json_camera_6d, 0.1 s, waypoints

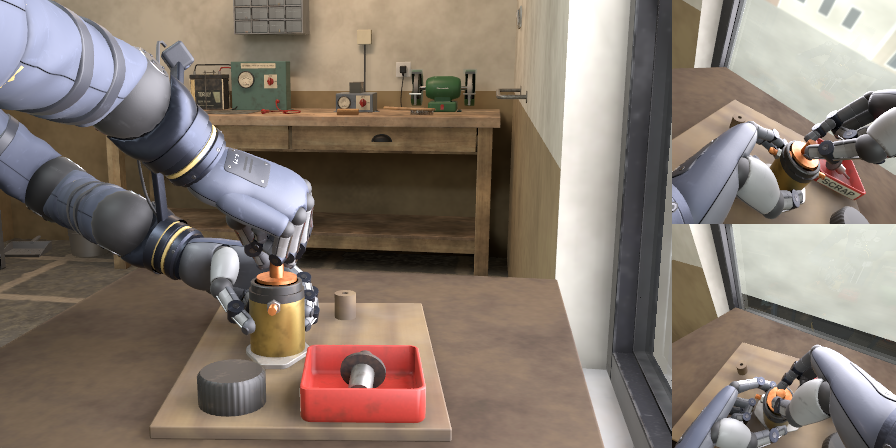R -57 31 762, 3 75 66, 100 1 -5, 2, tips 15 35 124, 16 58 125, 7 45 62, -10 43 56, -22 42 51. L -56 92 782, 42 59 -69, -88 10 -46, 44, tips 16 -13 124, 24 -72 126, 7 -73 126, -10 -43 56, -22 -42 51. Base. Camera 294, -1 -98 -20
{"right": {"position": [-0.057, 0.031, 0.762], "rotation": [0.043, -0.662, 0.748, 0.999, 0.005, -0.053], "gripper": 0.002, "thumb": [0.015, 0.035, 0.124], "index": [0.016, 0.058, 0.125], "middle": [0.007, 0.045, 0.062], "ring": [-0.010, 0.043, 0.056], "little": [-0.022, 0.042, 0.051]}, "left": {"position": [-0.056, 0.092, 0.782], "rotation": [0.204, -0.803, -0.560, -0.883, 0.097, -0.460], "gripper": 0.044, "thumb": [0.016, -0.013, 0.124], "index": [0.024, -0.072, 0.126], "middle": [0.007, -0.073, 0.126], "ring": [-0.010, -0.043, 0.056], "little": [-0.022, -0.042, 0.051]}, "base": [0.000, 0.000, 0.000]}

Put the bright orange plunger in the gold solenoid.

{"right": {"position": [-0.058, 0.033, 0.762], "rotation": [0.043, -0.662, 0.749, 0.999, 0.004, -0.053], "gripper": 0.000, "thumb": [0.016, 0.043, 0.122], "index": [0.018, 0.050, 0.122], "middle": [0.007, 0.045, 0.062], "ring": [-0.010, 0.043, 0.055], "little": [-0.021, 0.041, 0.051]}, "left": {"position": [-0.056, 0.092, 0.782], "rotation": [0.204, -0.803, -0.559, -0.883, 0.096, -0.460], "gripper": 0.030, "thumb": [0.019, -0.047, 0.115], "index": [0.022, -0.057, 0.121], "middle": [0.006, -0.055, 0.120], "ring": [-0.010, -0.042, 0.056], "little": [-0.021, -0.041, 0.051]}, "base": [0.000, 0.000, 0.001]}
